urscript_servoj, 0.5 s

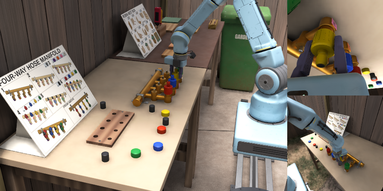R joints 32 27 20 119 -26 42 -84, 474 -120 70, 1 -1 -100, -95 31 -1, 37. Torso joints 493. Camera 204 1311 662, 27 -86 -44, -95 -30 0
servoj([0.5560, 0.4693, 0.3500, 2.0745, -0.4611, 0.7322, -1.4709])
rq_move(125)
set_torso([0.493])

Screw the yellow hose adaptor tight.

servoj([0.2871, 0.4717, 0.0511, 2.0328, -0.2272, 0.7343, -0.5113])
rq_move(153)
